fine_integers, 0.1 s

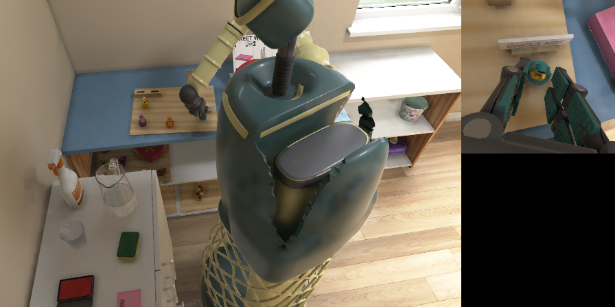R 656 -101 73, 32 -39 -86, -77 -63 0, 31. Base. Camera -452 505 1230, 53 -38 -76, -56 -83 3
65570,-10062,7268,25590,-12104,6951,3145,0,0,0

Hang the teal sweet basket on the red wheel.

65646,-10292,7024,25604,-12106,6962,3145,-2,3,3
